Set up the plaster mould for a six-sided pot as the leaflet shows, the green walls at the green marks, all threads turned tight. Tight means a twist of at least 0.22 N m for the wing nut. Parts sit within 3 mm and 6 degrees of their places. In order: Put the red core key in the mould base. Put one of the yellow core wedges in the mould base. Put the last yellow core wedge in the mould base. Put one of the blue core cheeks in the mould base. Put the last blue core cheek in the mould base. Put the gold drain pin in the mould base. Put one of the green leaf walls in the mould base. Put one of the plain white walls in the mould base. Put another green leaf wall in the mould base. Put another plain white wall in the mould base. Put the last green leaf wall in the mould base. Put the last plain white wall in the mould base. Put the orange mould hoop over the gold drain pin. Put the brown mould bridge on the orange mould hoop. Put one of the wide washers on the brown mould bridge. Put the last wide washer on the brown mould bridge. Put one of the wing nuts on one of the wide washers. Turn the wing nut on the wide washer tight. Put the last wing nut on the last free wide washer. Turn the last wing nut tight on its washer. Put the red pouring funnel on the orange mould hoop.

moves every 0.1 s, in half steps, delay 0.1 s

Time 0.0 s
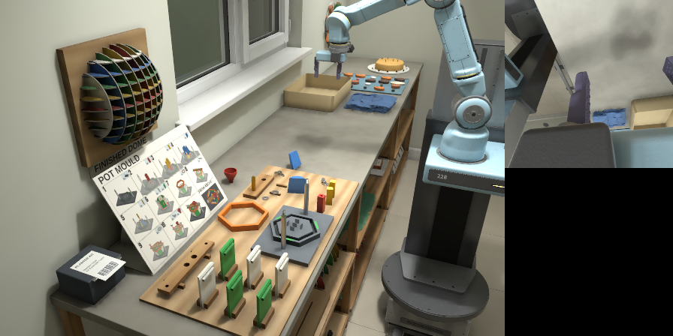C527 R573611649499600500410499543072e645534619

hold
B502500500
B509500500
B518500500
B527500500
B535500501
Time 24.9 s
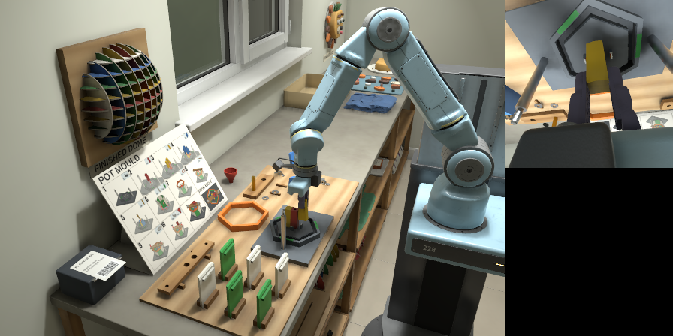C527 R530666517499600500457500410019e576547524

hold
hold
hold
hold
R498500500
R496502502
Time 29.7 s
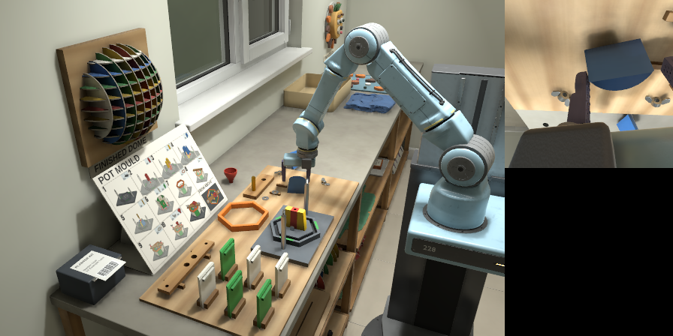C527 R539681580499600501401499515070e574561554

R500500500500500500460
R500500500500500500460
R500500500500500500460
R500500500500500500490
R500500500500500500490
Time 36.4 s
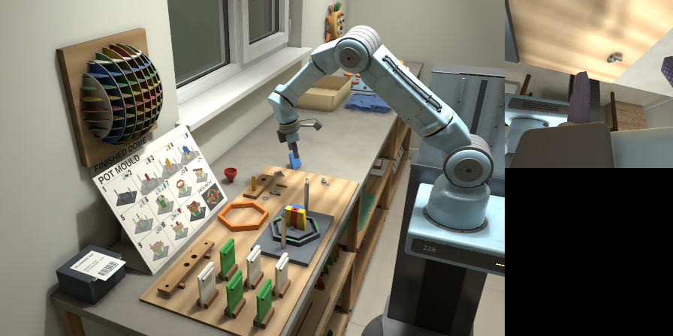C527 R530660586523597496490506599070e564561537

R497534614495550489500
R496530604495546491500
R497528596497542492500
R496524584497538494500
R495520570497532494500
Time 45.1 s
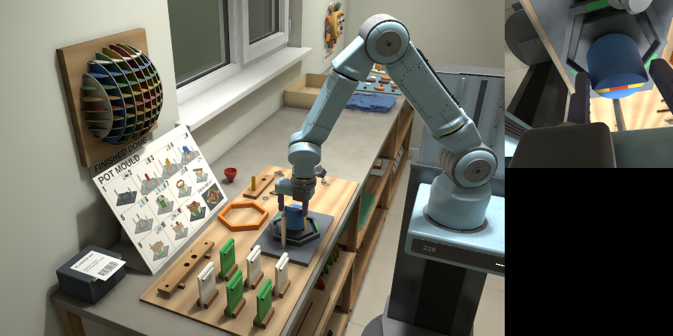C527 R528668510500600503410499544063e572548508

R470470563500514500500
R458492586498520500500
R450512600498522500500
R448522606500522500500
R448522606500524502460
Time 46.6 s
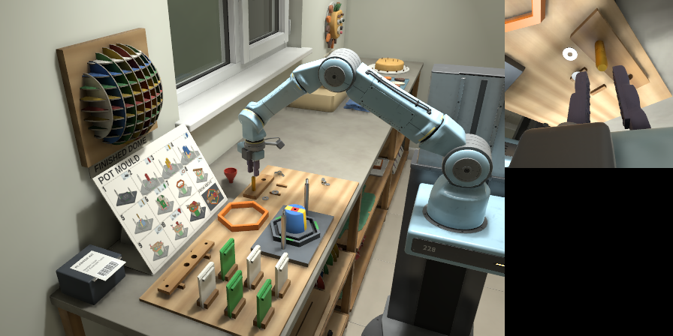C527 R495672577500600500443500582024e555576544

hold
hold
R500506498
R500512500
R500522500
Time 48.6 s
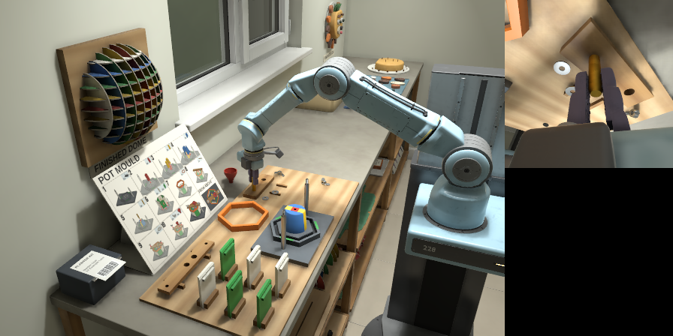C527 R495681578500600501443499582013e552582545

R500474498
R503454492
R508438483500502500500
R517432463500504500500
R528434442500508500500
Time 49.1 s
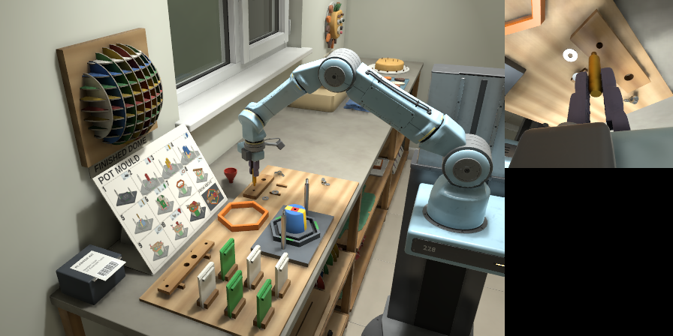C527 R496670575499600501444499583013e555575543

R536448421500510500500
R543460406500510498500
R548466398500512498500
R548468396500512500500
R548470396498512500500
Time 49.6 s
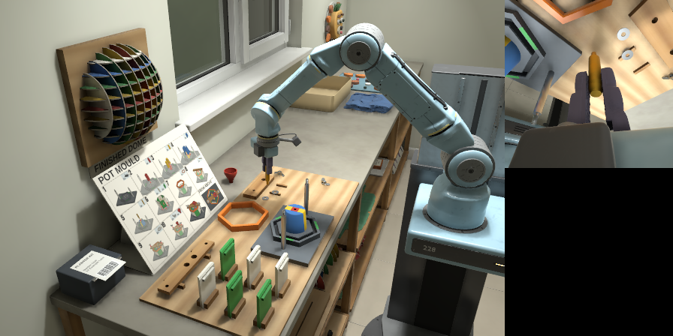C527 R507658552499600501453499588013e565557527

R546474396498512498500
R546484398500510498500
R546494400500510500500
R540506413500510500500
R530514433500508500500
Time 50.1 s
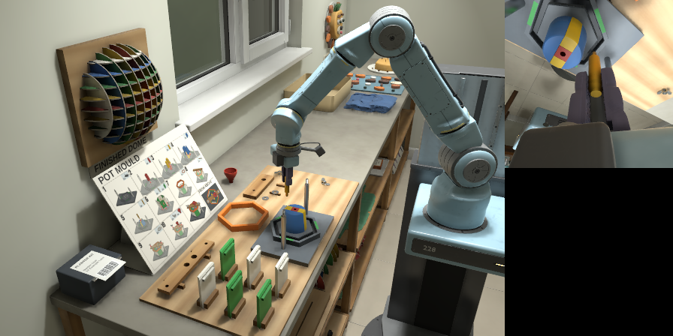C527 R520653524499600500462499593013e576545511

R520516456500506498500
R512512475
R505508490
R500502496
hold
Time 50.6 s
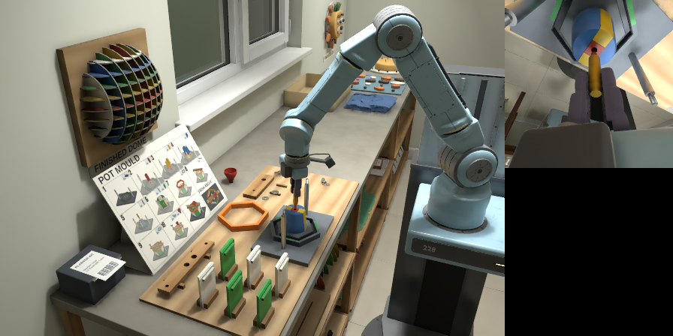C527 R524657515500600500465500594013e577544505

hold
R500502500
R500504502500500502500
R498508502
R498512502
R500516500
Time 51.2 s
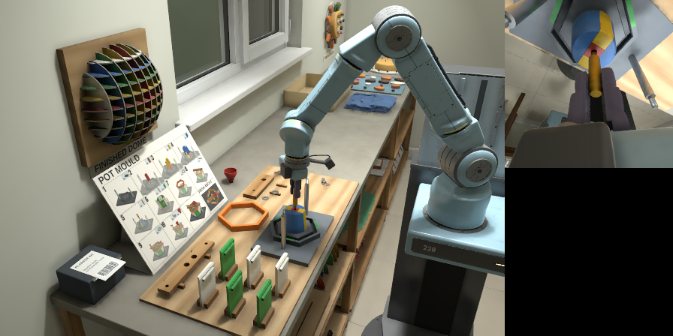C527 R524658516499600500465499594013e577544505

R502518500
R500516500
R500512502
hold
hold
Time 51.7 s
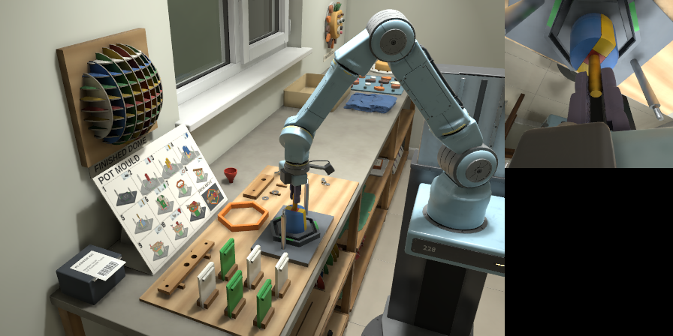C527 R524662516499600500465500594013e574546505

hold
R500500498500500500510
R500498496498500500509
R500486496
R500472500500500500500
R496452496
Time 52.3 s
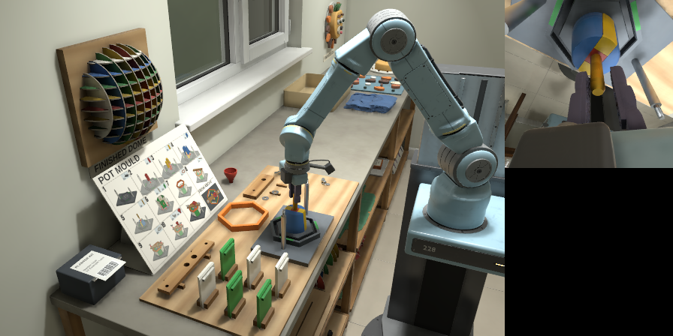C527 R524661515499600499465500594022e575546506

R491438491500496500500
R476444480500486500500
R457464466500478500500
R437496448500468500500
R424524435500460500503
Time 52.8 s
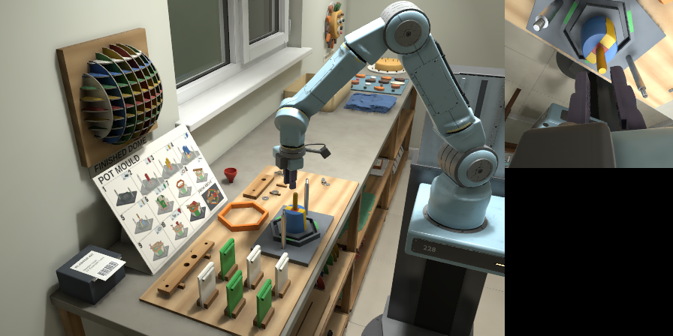C527 R519648511499600500457500590022e580542504

R415542426500456500500
R413546426500456500500
R413546426500456500500
R414546428500456502500
R424540435500460502500
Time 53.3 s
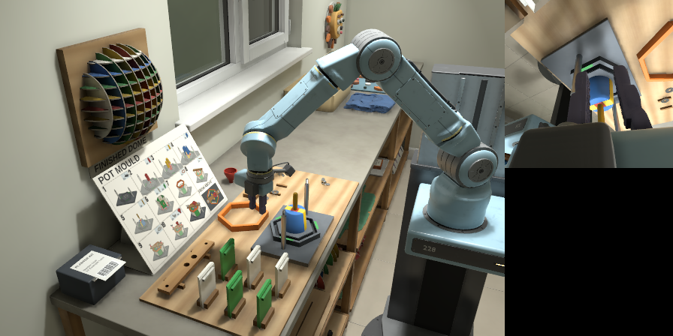C527 R497657491500600500425500566025e562557497

R435534446500466502500
R453524461500476502500
R472516475500486500500
R487508489
hold
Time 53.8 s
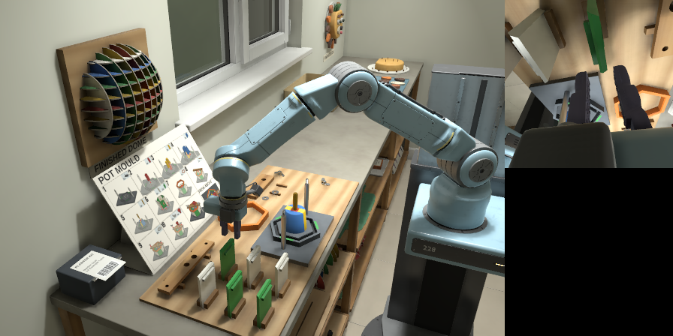C527 R482665478500600500410500543025e551572492

hold
R500498500
hold
R500504500
R500510502
R500520502500500502500
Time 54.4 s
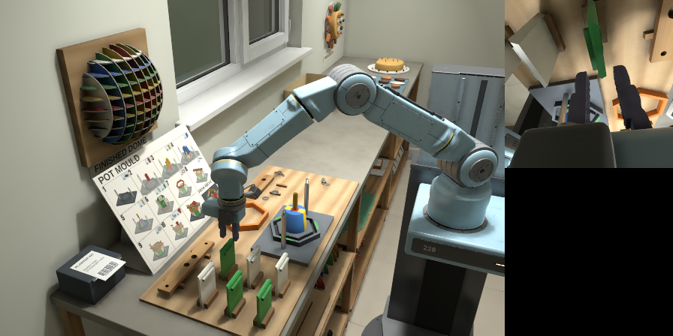C527 R482666477500600500410500543025e551573492

R500528502
R498528500
R498526502
R498518502
R498508502
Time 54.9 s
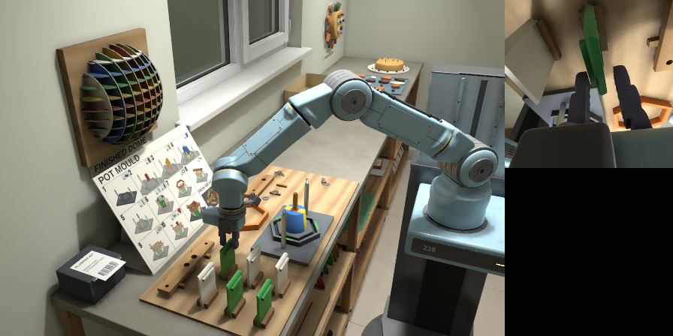C527 R481673478499600500410499543025e549576492

R498502500
hold
R500500500500500500475
hold
hold
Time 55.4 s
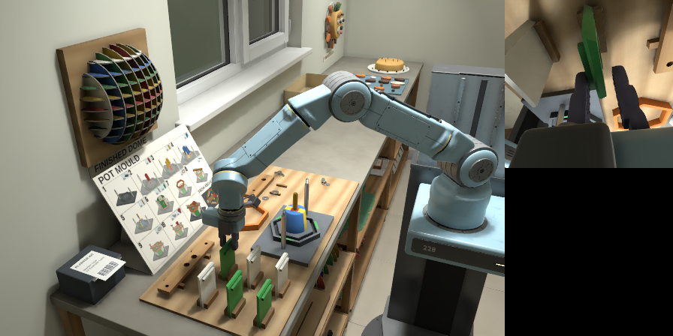C527 R481673478499600500410499543019e548577492

hold
hold
hold
hold
hold
R500488500
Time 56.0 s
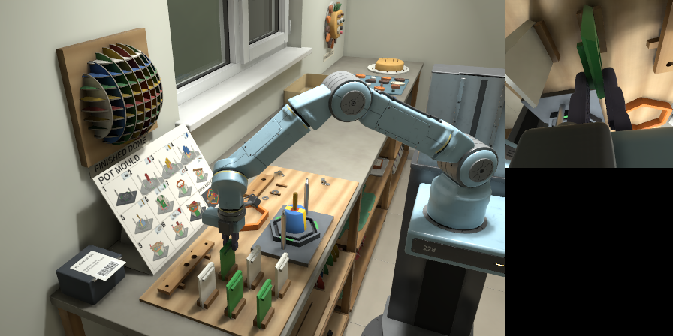C527 R481673478499600500410499543014e548577492

R502472500
R506448503498506500500
R515426507498516500500
R531412517500534500500
R546406524500554500500
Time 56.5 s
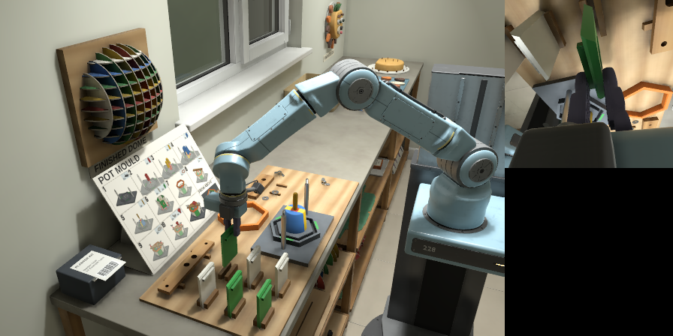C527 R483660479499600499414499551014e552571492

R563410532500572498500
R575412539500584498500
R580416542500590498500
R580426542500590498500
R578448542500590498500
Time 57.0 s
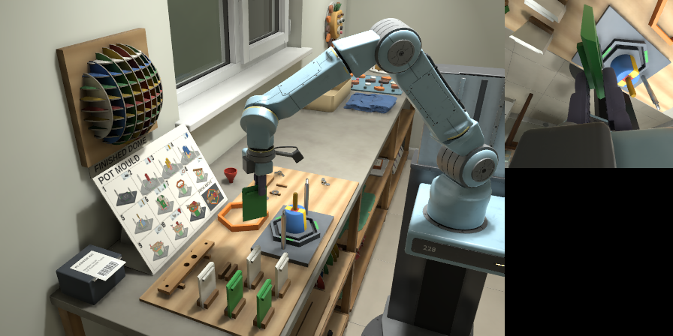C527 R501637489499600500470500595014e572549492

R576474541502588500500
R565514536502576498500
R552552527500558498500
R533586517500538500500
R519604512500522500500
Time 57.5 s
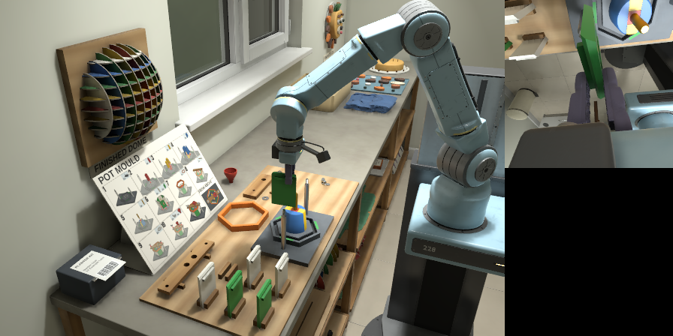C527 R519639499499600500537500593014e586540492

R508600505500510500500
R502590502
R500562500
R500540500
R500516500
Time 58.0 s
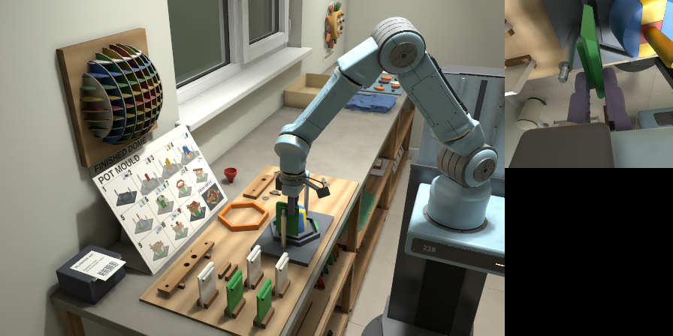C527 R520662500499600500543500590014e574549489

hold
R500500500
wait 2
R502502502
R502504504
R504508504500500498500
R504512504
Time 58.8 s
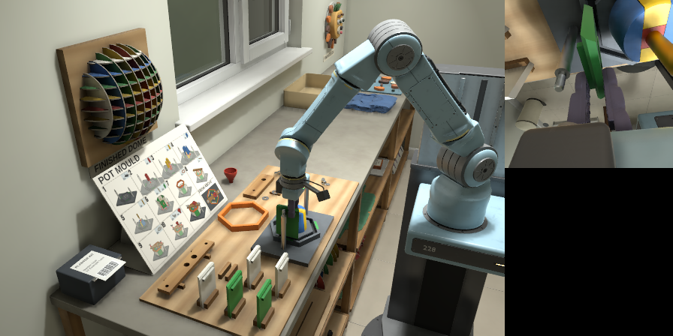C527 R520664500499600500543500590014e572550490

R502518504
R500520502
R500518500
R500516500
hold
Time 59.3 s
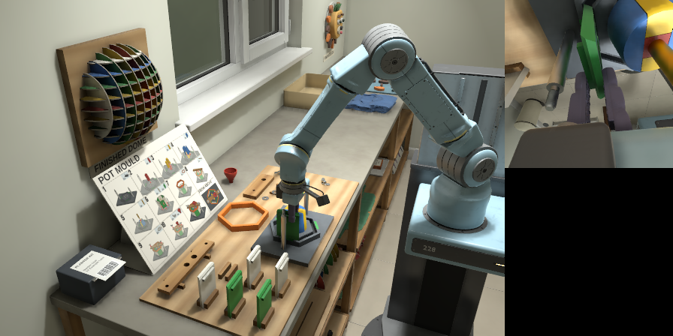C527 R521668501500600500543500590014e569552490

hold
hold
hold
R500500498500500500510
R498498496500500500507
R498486496
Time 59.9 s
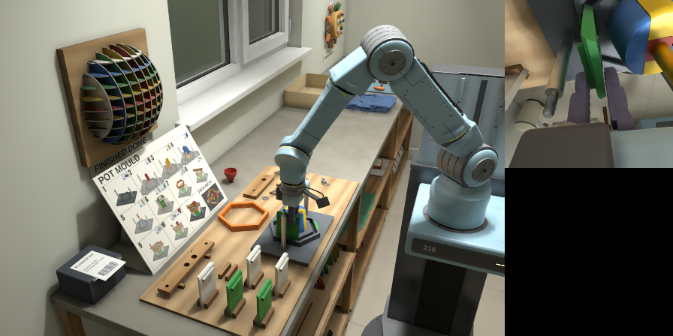C527 R521669501500600500543500590020e569553490

R498470500
R500444500500498500500
R498426496500494500500
R491422485500482500500
R480434474500464500500
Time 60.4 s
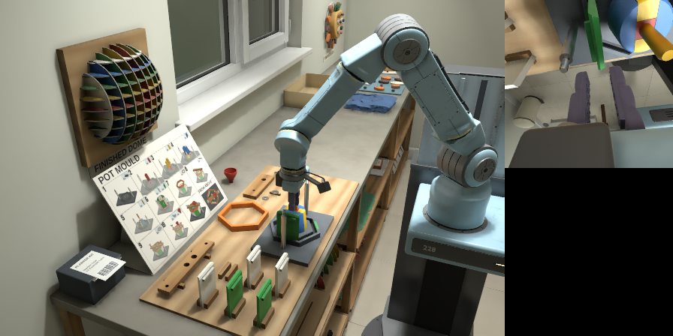C527 R520656499499600500539500592021e576547490

R468462457500442500500
R457488442500424500504
R452512433500412500500
R450526431500406500500
R448542429500406500500
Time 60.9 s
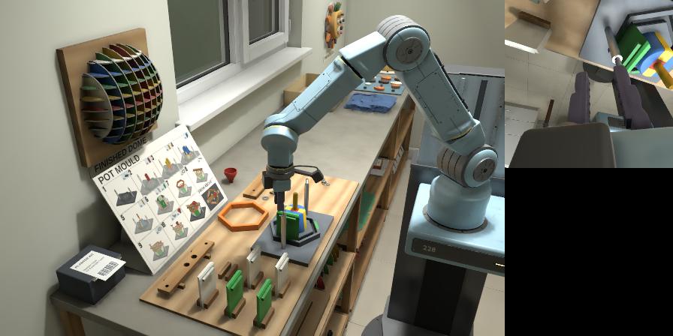C527 R510650485499600500476499597025e575548490

R448554429498406500500
R456554436498416500500
R463548446498428502500
R472538459500448502500
R482524476500468502500
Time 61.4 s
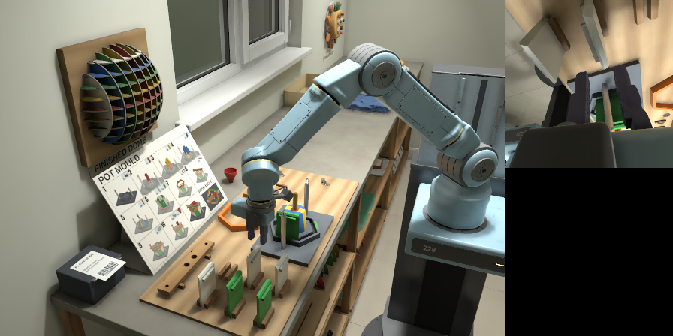C527 R498663468500600500414500552025e561561487

R493512487
R498504498500496500500
hold
hold
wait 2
R500504502
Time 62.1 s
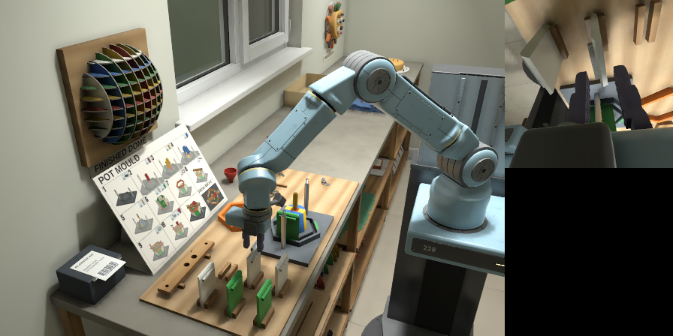C527 R497665466499600500410499543025e559564486

R500510502
R500520502500502500500
R498528500
R498530500
R498526502
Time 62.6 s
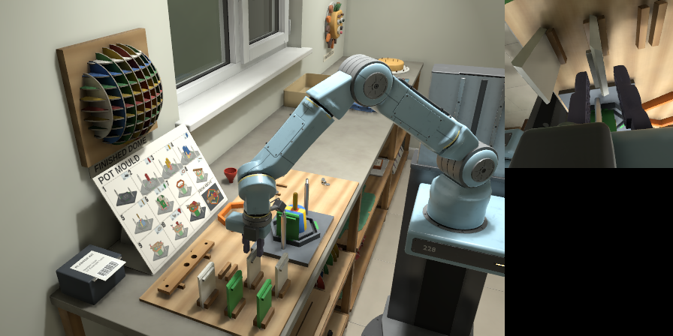C527 R497670466499600500410499543025e557566486

R498516502
R496508502
hold
hold
R500500500500500500475
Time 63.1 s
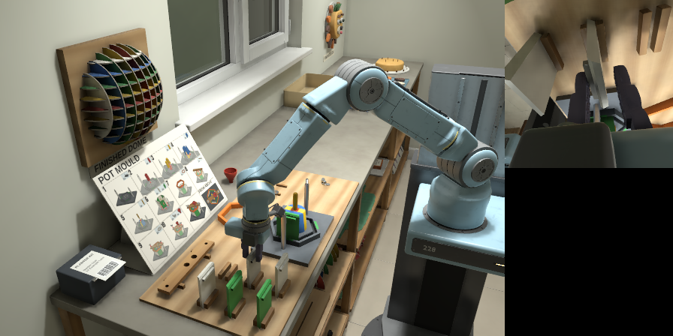C527 R496674466499600500410499543025e555569486

hold
hold
hold
hold
hold
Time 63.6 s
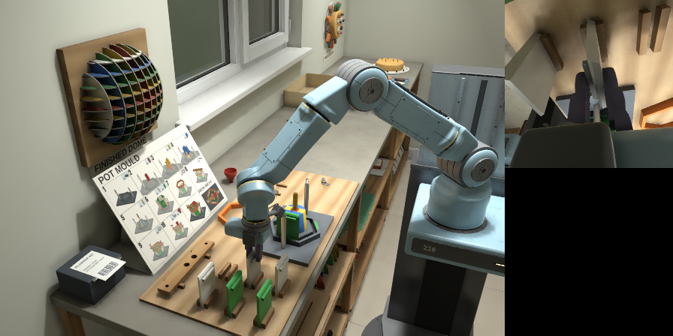C527 R496674466499600500410499543014e555569486

hold
hold
R502486500
R502468500
R504442504498502500500
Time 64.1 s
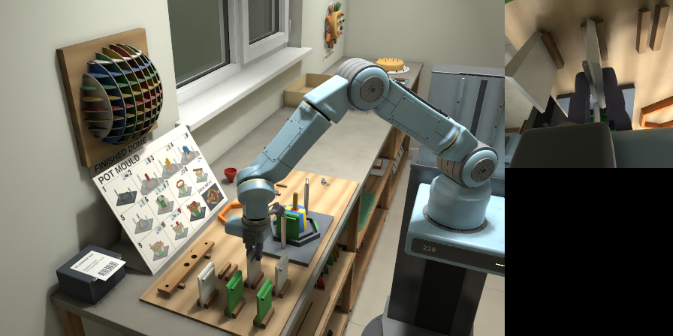C527 R496672466499600500410499543014e556568486

R511422509500504500500
R526410525500510500500
R542414540500516500500
R561424560500524498500
R576434571500530498500
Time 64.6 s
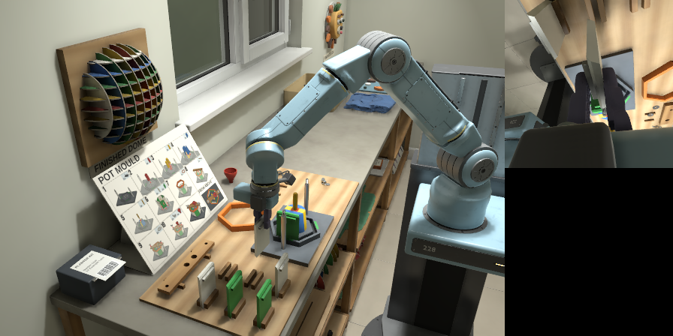C527 R503651473499600499414499552014e567555490

R583440576500532500500
R585442580500532500500
R581448578500532498500
R577458574500532498500
R565488560502526498500
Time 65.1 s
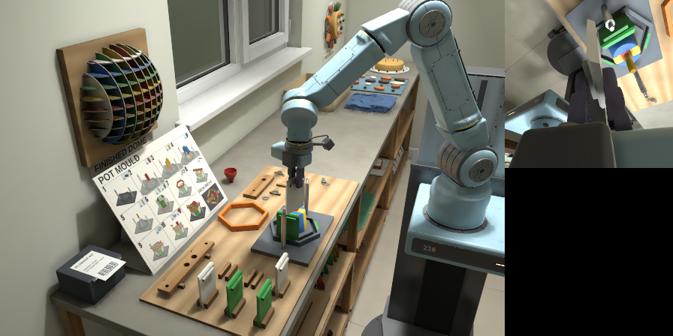C527 R525635494499600499434500575014e589537500

R548524545502518498500
R526570527500510500500
R511600513500506500500
R504606502
R502598500
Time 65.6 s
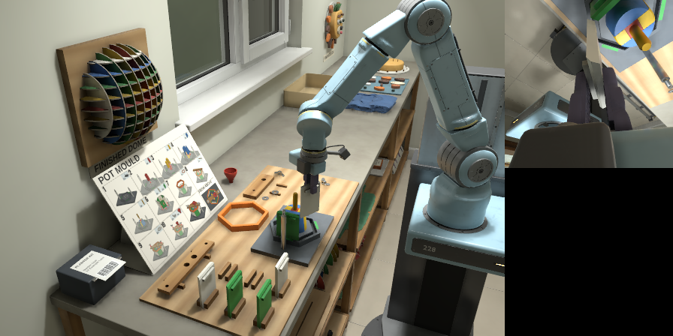C527 R533650503500600500444500583014e590537503

R500568500
R500542500
R500518500
hold
hold
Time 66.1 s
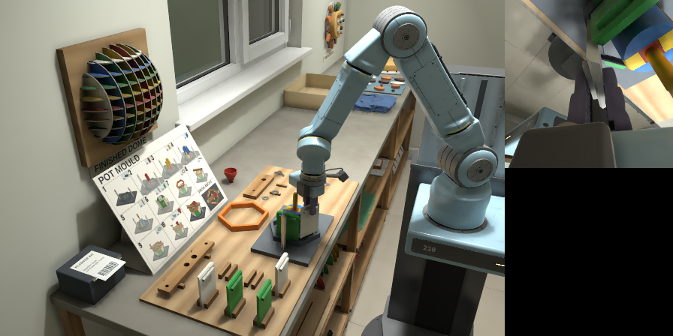C527 R534664503500600500444500583014e578544502

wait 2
R498502502
R498504504
R498508504
R498512502500498500500
R498518502
R500522502
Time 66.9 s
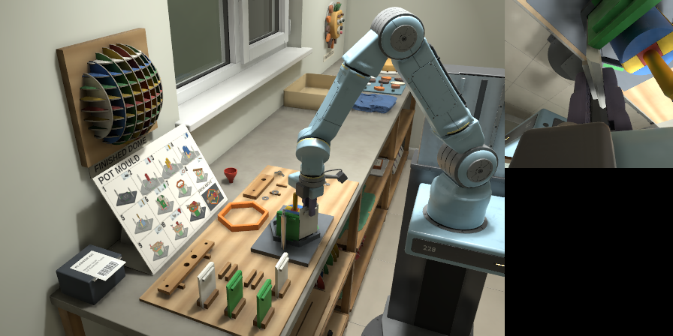C527 R533665504500600500443500582014e577545502

R502520500
R500516500
hold
hold
R500500498500500500510
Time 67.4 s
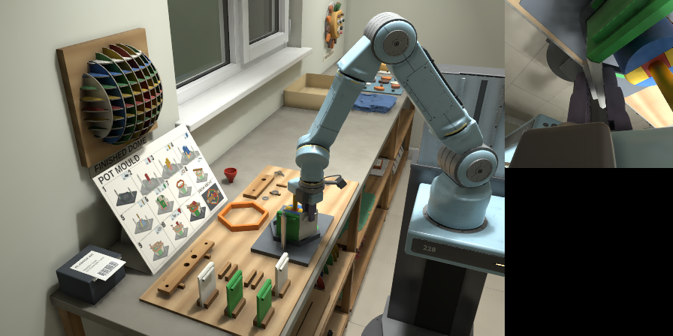C527 R533670504499600500443500582014e573547502

R502498496500500500507
R502486496
R500470498
R498448496
R493434487500498500500
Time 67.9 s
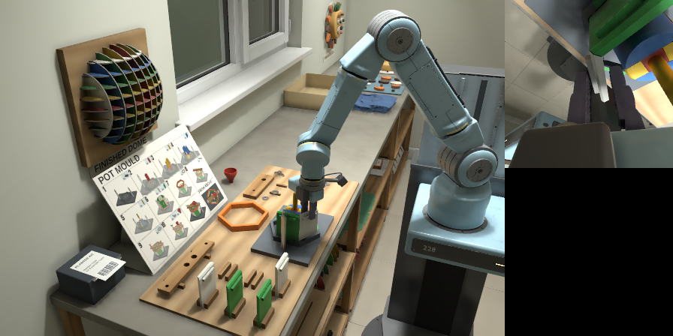C527 R533666503499600500443500582021e576545502

R485438466500492500500
R475456443500486500500
R461484418500482500500
R453508399500478500500
R448522391500476500500
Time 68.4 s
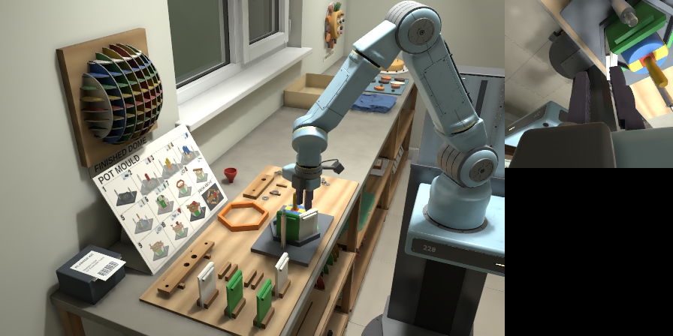C527 R528653491499600500436499577021e583541497

R448524387500476500504
R448524387500476500500
R448524387500476500500
R448524389498476500500
R450524391498476502500
